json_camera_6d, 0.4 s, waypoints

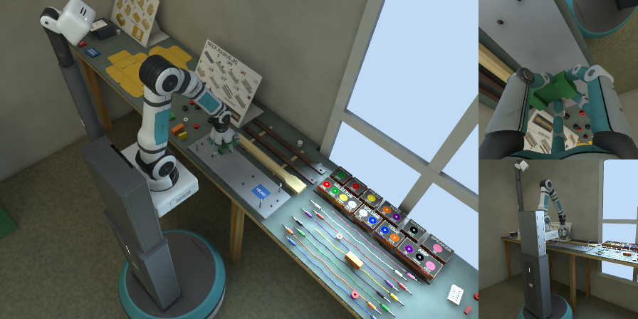R -75 -56 1713, 0 53 85, -68 -62 39, 41, tips 0 -28 147, 33 -11 146, 17 23 146, -17 23 146, -64 -21 147. Base. Camera 1446, 3 -62 -78
{"arm": {"position": [-0.075, -0.056, 1.713], "rotation": [-0.730, 0.581, -0.361, -0.684, -0.619, 0.386], "gripper": 0.041, "thumb": [0.000, -0.028, 0.147], "index": [0.033, -0.011, 0.146], "middle": [0.017, 0.023, 0.146], "ring": [-0.017, 0.023, 0.146], "little": [-0.064, -0.021, 0.147]}, "base": [0.000, 0.000, 0.000]}

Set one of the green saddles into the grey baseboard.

{"arm": {"position": [-0.075, -0.056, 1.713], "rotation": [-0.730, 0.581, -0.361, -0.684, -0.618, 0.387], "gripper": 0.026, "thumb": [0.000, -0.019, 0.143], "index": [0.020, -0.009, 0.142], "middle": [0.017, 0.014, 0.142], "ring": [-0.018, 0.014, 0.143], "little": [-0.050, -0.018, 0.147]}, "base": [0.003, -0.075, 0.000]}
